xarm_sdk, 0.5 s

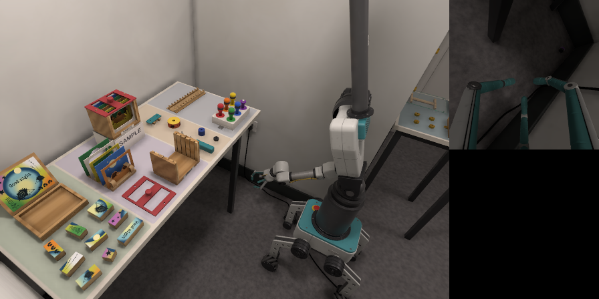R 510 -220 184, 53 -5 -85, 34 -90 27, 46, tips 0 -30 199, 26 15 199, -25 15 199. Base. Camera 135 959 1595, 35 -65 -68, -86 -50 4
arm.set_servo_cartesian([510.4, -220.2, 183.8, 162.6, -27.3, 28.8])
arm.set_gripper_position(225)
arm.move_thumb(0.0, -29.5, 199.1)
arm.move_index(25.6, 15.1, 199.1)
arm.move_middle(-25.4, 15.0, 199.4)
base.move(0.0, 0.0, 0.0)

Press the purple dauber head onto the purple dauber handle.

arm.set_servo_cartesian([503.2, -219.9, 121.5, 163.0, -26.5, 28.7])
arm.move_thumb(0.0, -29.4, 199.1)
arm.move_index(25.9, 15.5, 199.3)
arm.move_middle(-25.7, 15.1, 199.4)
base.move(-0.1, -0.1, 0.0)
